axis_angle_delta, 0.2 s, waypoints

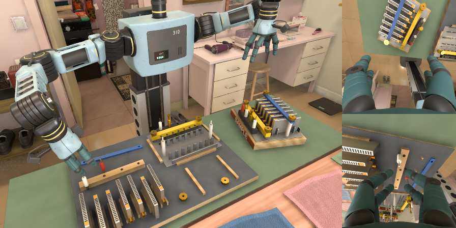R 427 -484 127, -3 30 -95, -100 -8 0, 22, tips 19 -19 131, 19 19 131, -19 19 131, -19 -19 131. L 407 245 292, 0 0 -100, 0 -100 0, 112, tips 19 66 131, 19 -66 131, -19 -66 131, -19 66 131. Base. Camera 964 -510 607, -71 43 -56, 53 85 -3

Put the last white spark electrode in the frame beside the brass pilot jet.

right position: 0.0 0.0 -0.8; rotation: -0.98 -0.10 -0.15 0.1; gripper: 2.2; thumb: 0.0 0.0 0.0; index: 0.0 0.0 0.0; middle: 0.0 0.0 0.0; ring: 0.0 0.0 0.0
left position: 0.0 0.0 0.0; rotation: -0.82 -0.58 -0.02 0.1
